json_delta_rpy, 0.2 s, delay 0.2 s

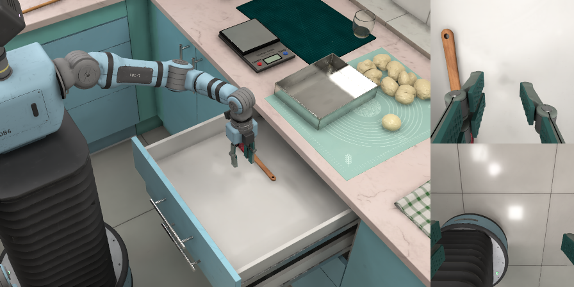R 454 -212 140, 0 0 -100, 0 -100 0, 120. L 339 565 229, 6 1 -100, -4 -100 -1, 40. Camera 1342 -170 1614, -58 37 -73, 53 85 1

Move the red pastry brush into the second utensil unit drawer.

{"left": {"position": {"x": -4.7, "y": 18.3, "z": -7.0}, "rotation": {"roll": -0.3, "pitch": -0.3, "yaw": 0.1}}}
